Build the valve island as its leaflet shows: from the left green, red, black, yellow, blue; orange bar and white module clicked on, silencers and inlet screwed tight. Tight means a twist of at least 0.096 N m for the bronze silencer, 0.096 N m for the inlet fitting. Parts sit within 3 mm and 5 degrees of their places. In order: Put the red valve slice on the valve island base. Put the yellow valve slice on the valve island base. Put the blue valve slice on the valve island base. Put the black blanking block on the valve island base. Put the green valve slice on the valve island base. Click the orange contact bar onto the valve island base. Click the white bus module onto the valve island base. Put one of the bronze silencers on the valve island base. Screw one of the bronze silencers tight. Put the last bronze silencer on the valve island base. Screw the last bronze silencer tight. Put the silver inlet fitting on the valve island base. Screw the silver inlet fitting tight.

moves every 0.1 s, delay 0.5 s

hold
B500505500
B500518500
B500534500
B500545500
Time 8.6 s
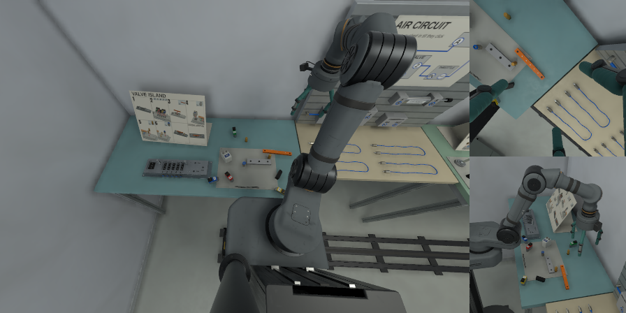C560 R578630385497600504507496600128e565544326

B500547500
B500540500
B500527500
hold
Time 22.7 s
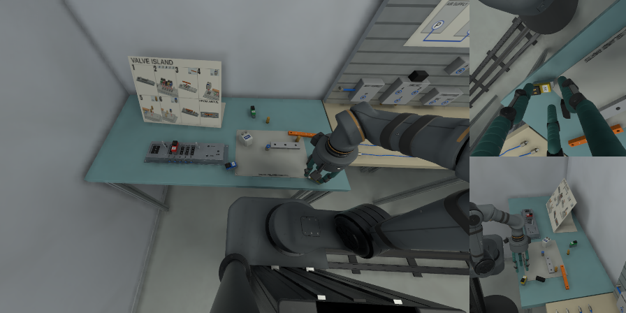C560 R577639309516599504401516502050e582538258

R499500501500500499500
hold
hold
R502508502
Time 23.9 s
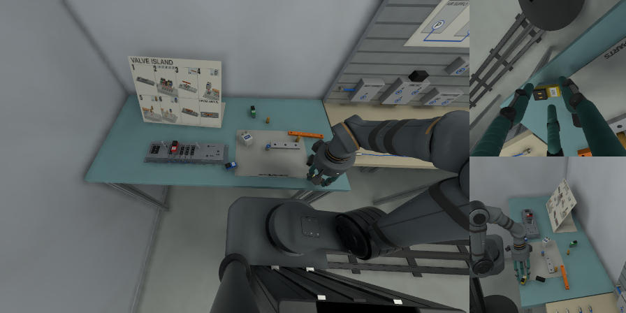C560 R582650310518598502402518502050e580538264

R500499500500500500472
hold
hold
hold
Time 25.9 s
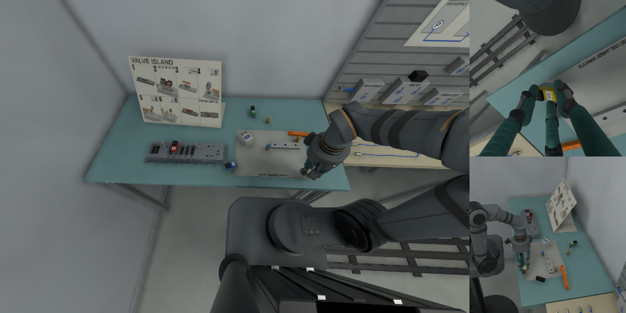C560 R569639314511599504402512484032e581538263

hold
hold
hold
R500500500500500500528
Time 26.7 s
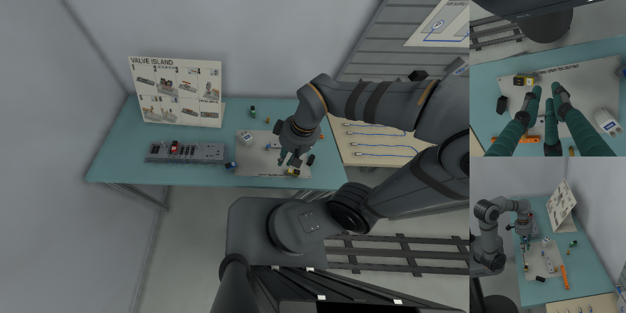C560 R545631319503600502413504450022e578538275

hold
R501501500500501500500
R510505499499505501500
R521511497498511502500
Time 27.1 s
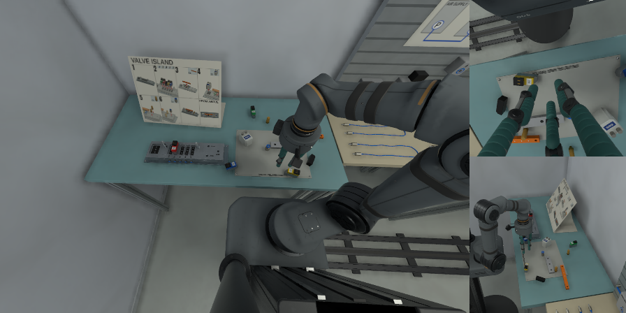C560 R545631319503600502413504450039e578538275

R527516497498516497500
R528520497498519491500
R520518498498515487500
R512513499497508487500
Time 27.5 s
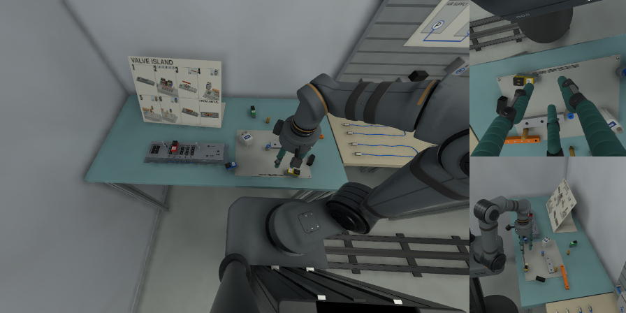C560 R546632319503600502413503452050e578538275

R505506500498503492500
R501502500500500497500
hold
hold
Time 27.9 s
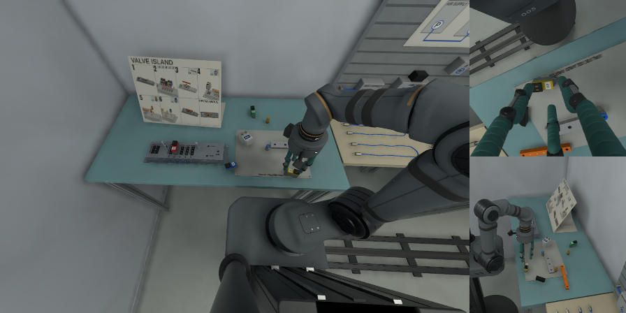C560 R557639318510599497404509474050e577538275

R500509500
R500518499
R500521498
R500520499
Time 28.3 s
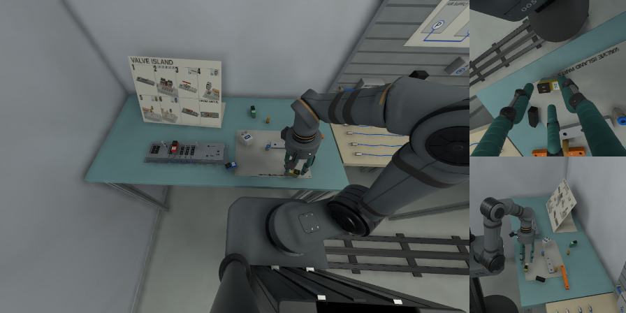C560 R559642318520598494404518478050e573539281

R500518500
R500514500
R500507500
hold
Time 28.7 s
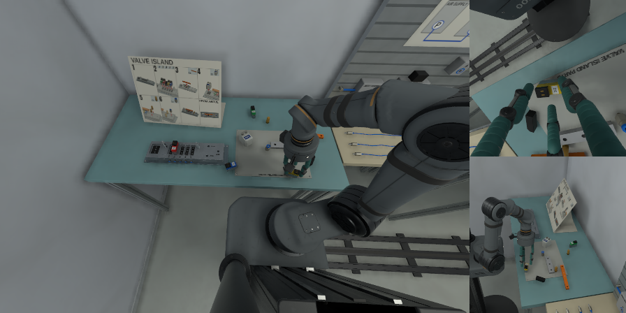C560 R559647317520598494404518478050e572539283

hold
R500500500499500500472
hold
R500500500500500500500
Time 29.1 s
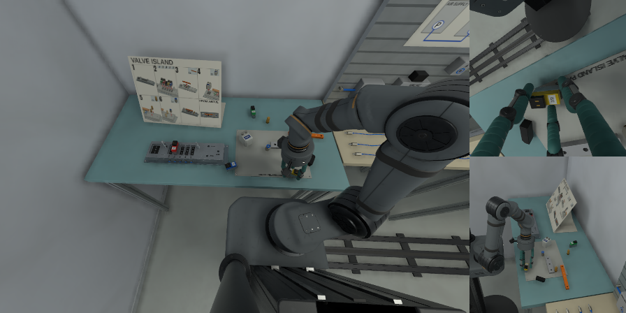C560 R559654317520598494404518478050e569541287

hold
hold
hold
hold
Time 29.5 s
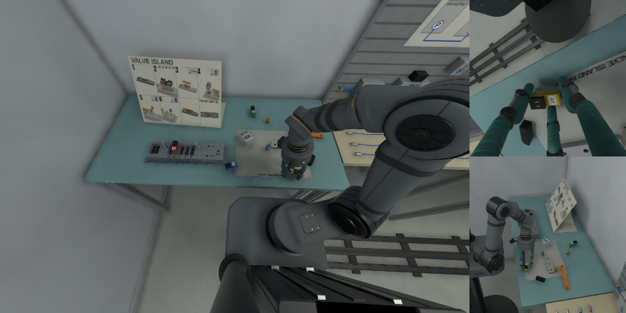C560 R559654317520598493404518478047e568541288

hold
hold
hold
R497488501500498501500
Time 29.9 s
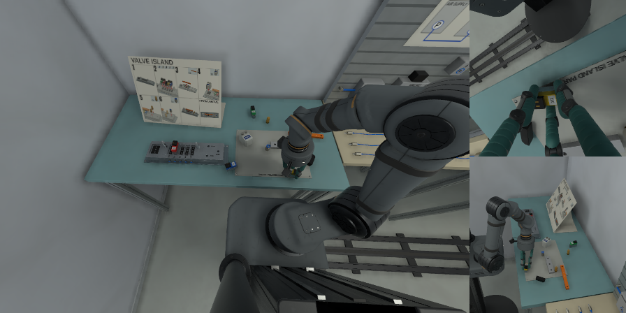C560 R559654317520598493404518478031e569541287

R491475503501495503500
R478468506501490505500
R465467508500485507500
R453471512500481508500
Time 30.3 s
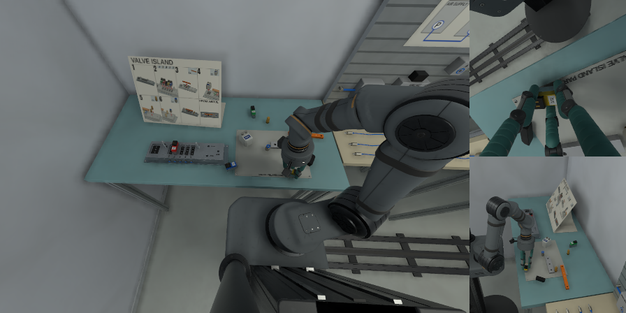C560 R559654317520598493404518478031e569541287

R447477513500478508500
R443482513500475507500
R442486514500473506500
R441489515502471505500
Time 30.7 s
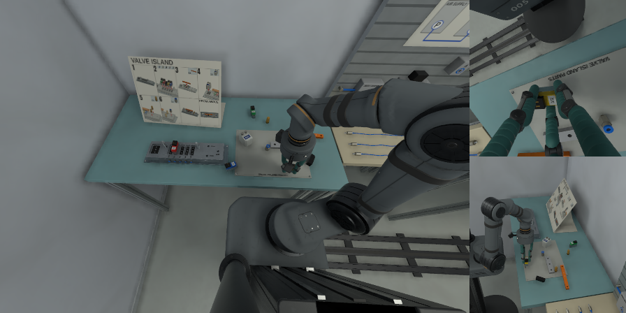C560 R552643319514599497406513467030e572539283

R442491514504470505500
R442493514507470505500e473506513
R441495515509469505500
R441497514510469504500
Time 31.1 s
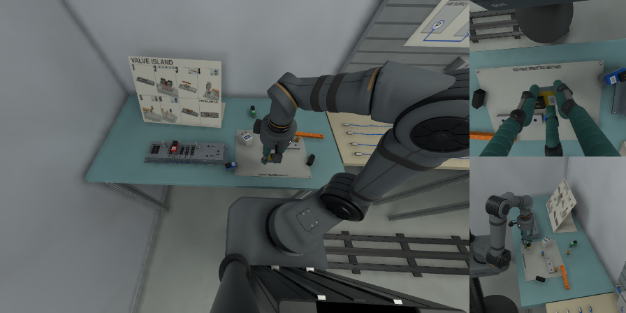C560 R529633324504600500423503436030e569539287

R441498515510470503500
R441500515509471501500
R441502515509473499500
R442505515507475496500
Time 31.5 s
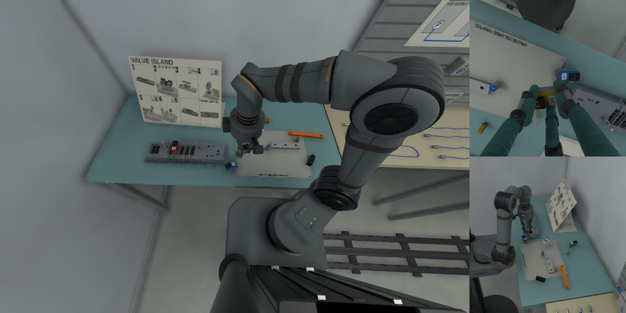C560 R503630330497600507459505409030e556540296

R443507515506476494500
R445512514504480492500
R450516512503483491500
R464522509502488492500
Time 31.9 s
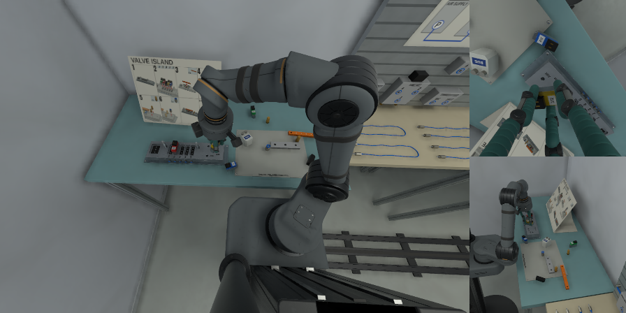C560 R477629336489598517503517402030e541544302

R479526506501493495500
R492523503
R499517501e499510501
R501509500
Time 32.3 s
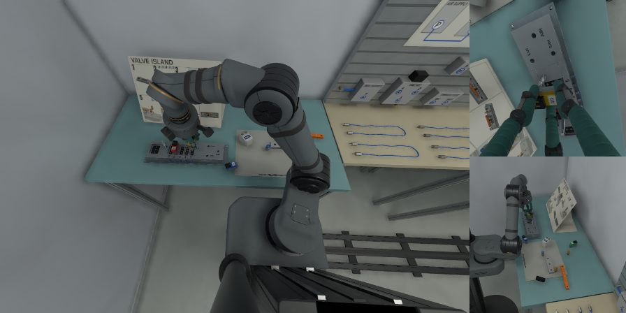C560 R452633341494598520538521410030e516551310

hold
R500500501500500500500
hold
hold
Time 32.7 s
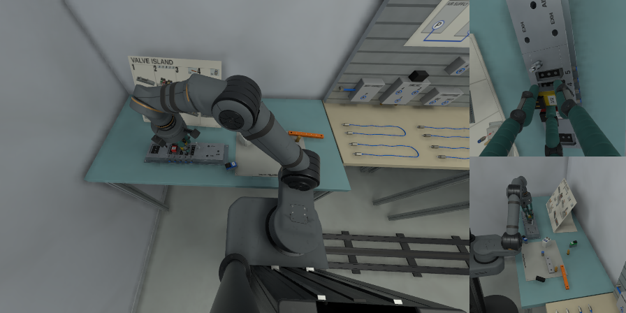C560 R444644343499598521547519414030e500559313

hold
R501502499
R501504499
R501505500
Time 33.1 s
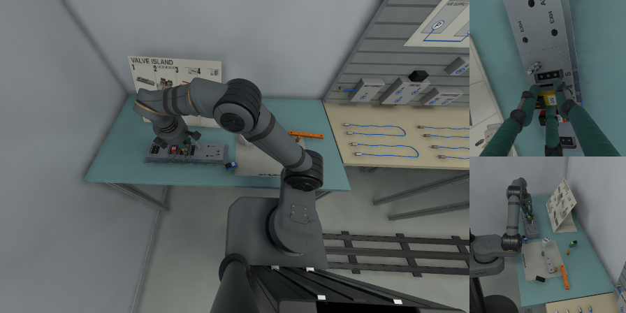C560 R444645344499598521547519414030e500561313

R500506500
R500506499
R500504499
R500502500
hold
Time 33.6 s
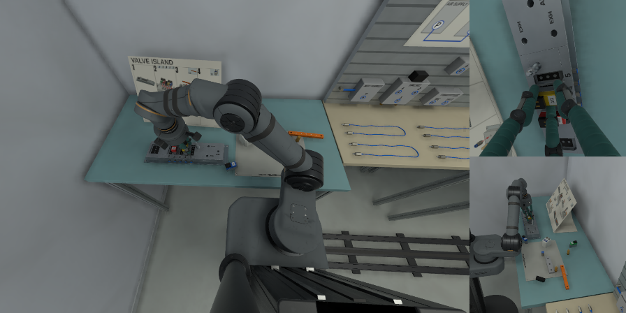C560 R444646343499598521547519414030e500561313

hold
R500500500500500500510
hold
hold
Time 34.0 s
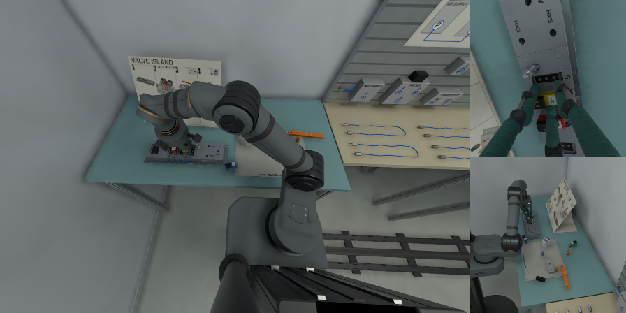C560 R444649343499598521547519414030e500562313

hold
R501498500
R501488500
R501475500500500500503
R505464498501497503500
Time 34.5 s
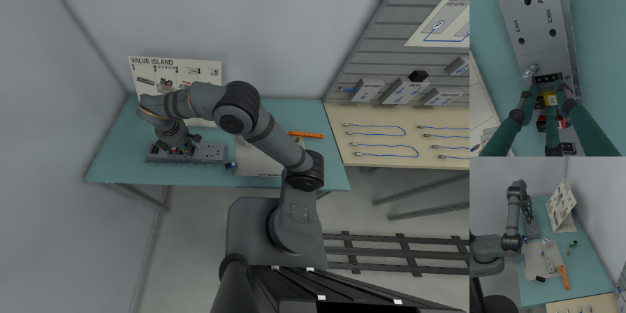C560 R444649343499598521547519414035e500562313

R513460496503492507513
R531470491505484510500
R545485485505476510518
R554496481503471502500
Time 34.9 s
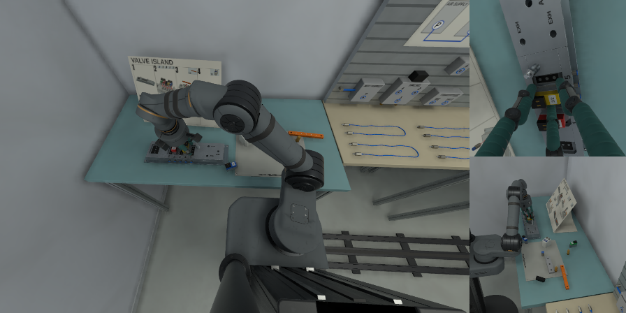C560 R444647343499598521547519414041e501561313

R556503480501468491512
R553510482500469483500
R551515484500472479500
R543518487502478482500
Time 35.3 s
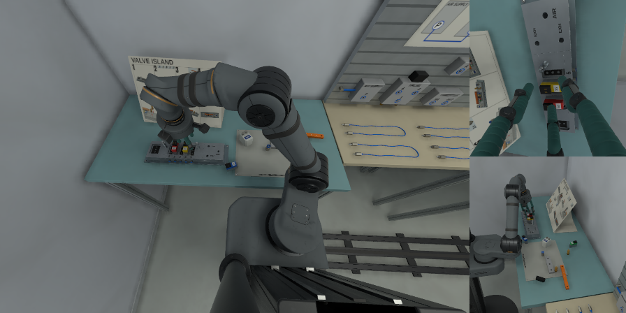C560 R451632341486596525556528422054e518550308

R533520490504484486500
R521518493504490491500
R511514496502495495500
R506509498501498497500
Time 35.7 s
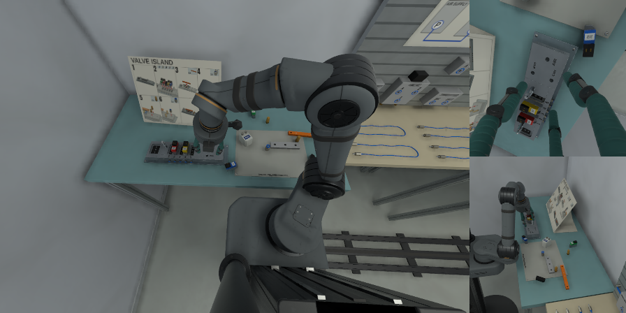C560 R475632334483596521587525457073e541542301

R502503500
hold
hold
R500510500500500499500
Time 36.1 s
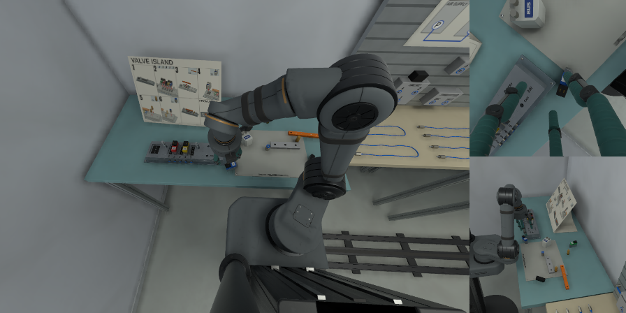C560 R490640329497597524598508482073e543541299

R500520500500500498500e488508500
R501521500
R502517500
R501509500
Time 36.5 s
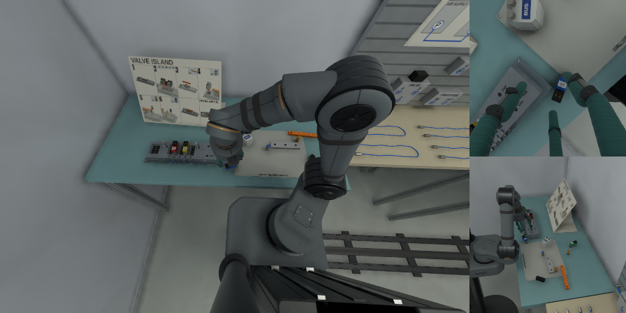C560 R491642329499597525599505484073e542542299

R500503500
hold
R500500500499500500475
hold
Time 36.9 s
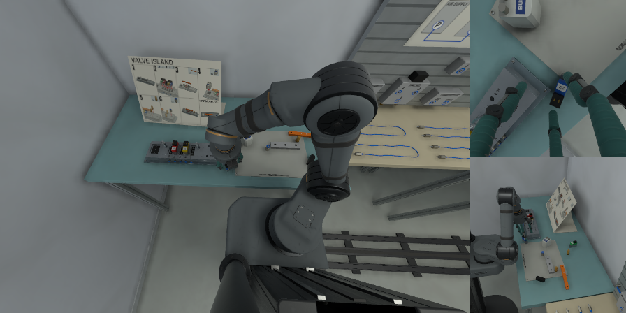C560 R491649329501597525599503484073e538544299

hold
hold
hold
hold
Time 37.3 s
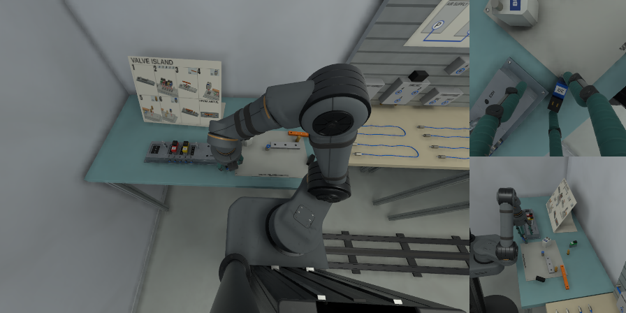C560 R492652329500597525599504484073e537545299

hold
hold
hold
hold
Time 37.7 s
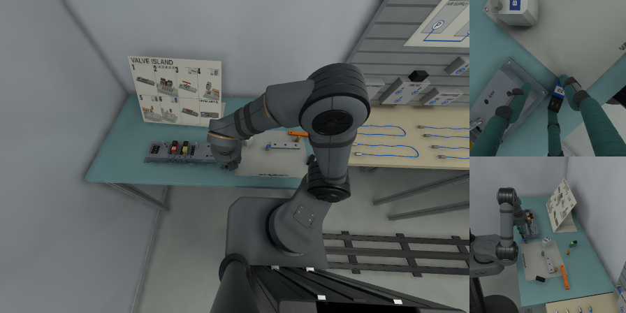C560 R491651329501597524599503484057e537545300

R499487500499503501500
R497474501498508502500
R490467504494521507500
R480466507492535512500
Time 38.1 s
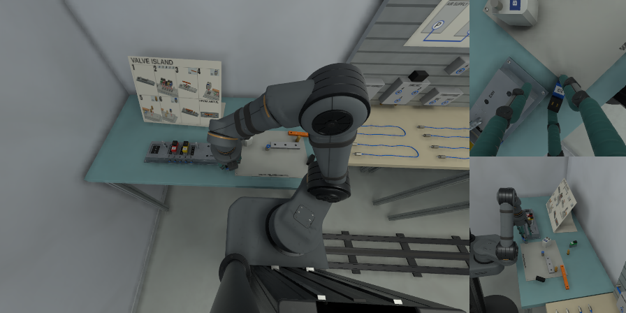C560 R491651329500597524599503484056e537545299

R473470510493542516500
R469477512496545517500
R468484514498546517500
R467489515498546515500
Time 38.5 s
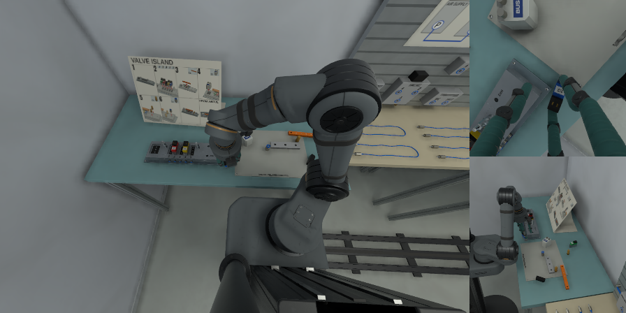C560 R490644329500598521596506474056e540543300

R466492515496547510500
R466494515494547504500e461517515
R468498514493542495500
R472501513491537488500
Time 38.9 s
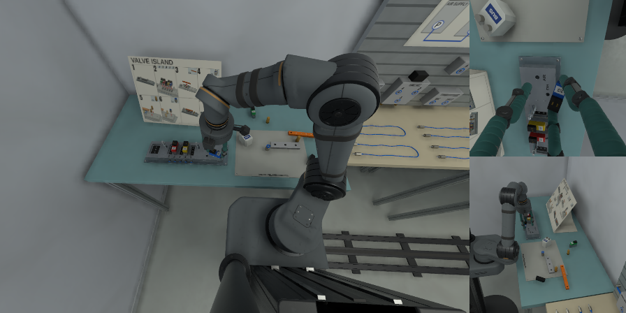C560 R478632334488598516557520420056e541543302

R475504511491530484500
R479507508492523483500
R486508504495514486500
R493509501498508491500
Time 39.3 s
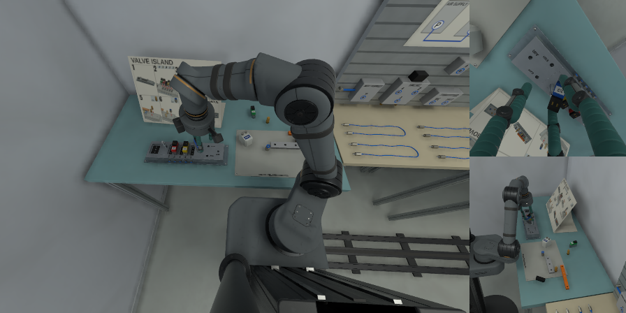C560 R464629340491598517489516402056e529548307

R498506500499503496500
hold
R500500500500500500500
hold
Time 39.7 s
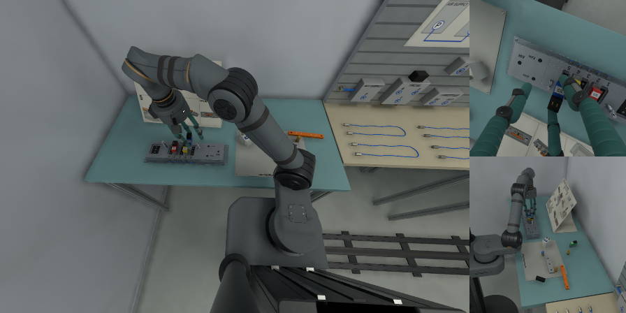C560 R454630344518598501452510413056e498559320

hold
R500506500
R501513500
R501517501e501512503
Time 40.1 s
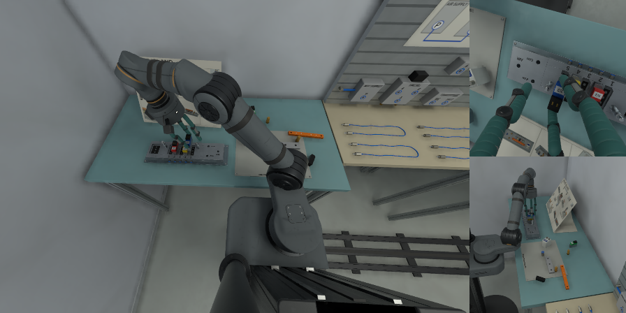C560 R452633344524597499449512415056e489563322

R500517501e500511503
R500516500
R500513499499500500500
R500509500
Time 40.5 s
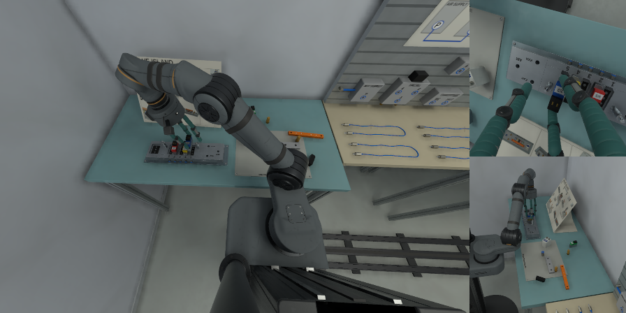C560 R452635344524597499449512415056e489563322

R500507501500500500500
R500505500
R500504499
hold
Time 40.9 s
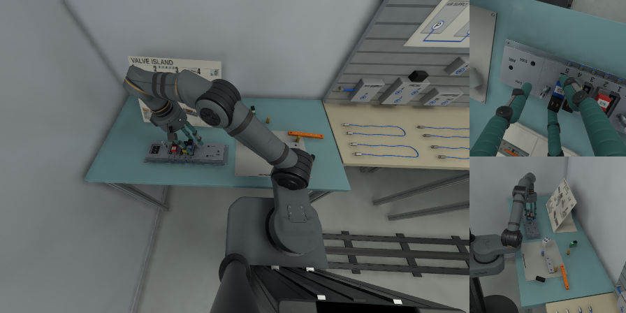C560 R452642344525597499449512415056e489567323

R500501500
hold
hold
R500500500500500500510
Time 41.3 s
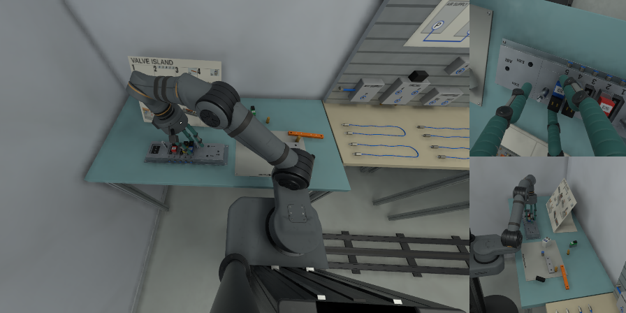C560 R452645345525597499449512415056e488569323

R500500500500500500509
hold
hold
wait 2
R500493500
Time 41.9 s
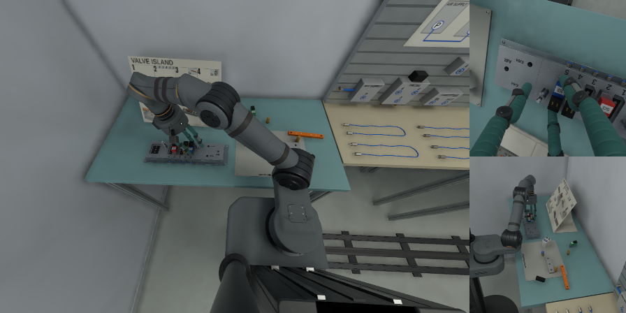C560 R452646345525597499449512415056e489569323

R500480500
R506468499502502502500
R518461498505507506500
R535464499507513510503
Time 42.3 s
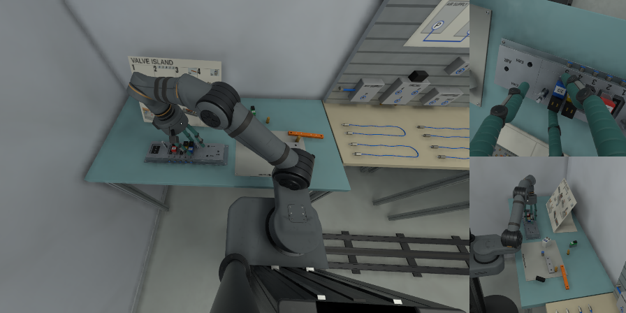C560 R452646345525597499449512415065e489569323

R550474498509519514500
R557484496509525515505
R560489494507528515500
R560493494505531512500
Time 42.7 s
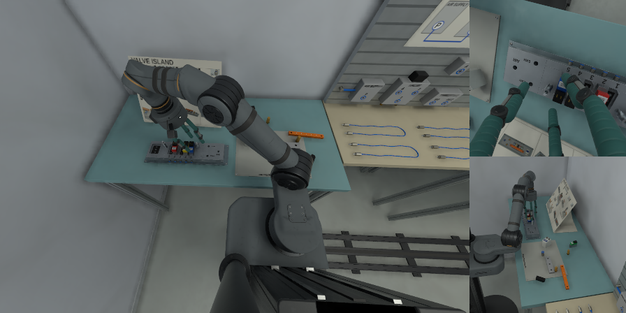C560 R455635344522598501446513417065e491565322

R561495495502534509500
R562498495499536507504
R562500494497538505500
R562501494495539503503
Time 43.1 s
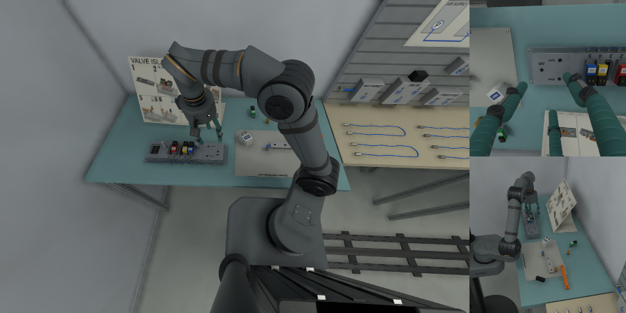C560 R476625344503599510420508440071e523551313

R562503495494539502500
R563505495494539500500
R563506494494539498500
R563508494495539497504
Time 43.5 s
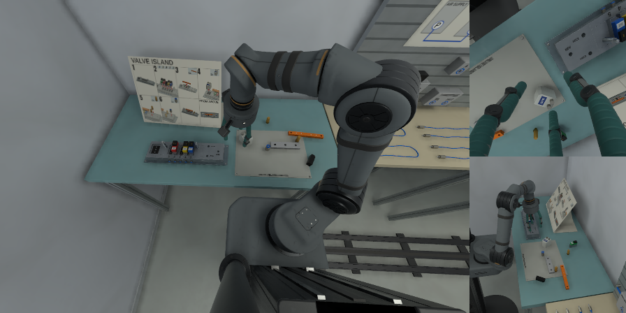C560 R504624341495599514401496489075e553543299

R562510495495538496500
R562513494495536494500
R561516494495534493500
R559519495495531493500
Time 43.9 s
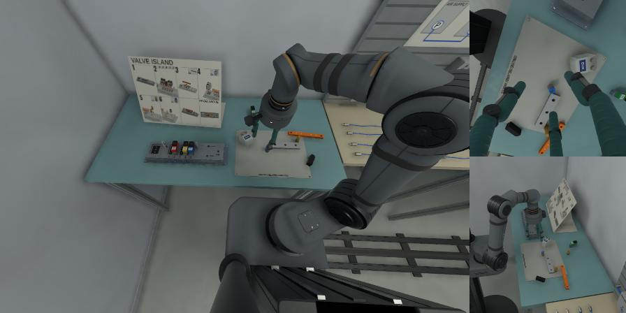C560 R531625339498600508412495548077e567540289

R557522495495528492500
R550525495494523493500
R539525497495517494500
R528522498496512495500
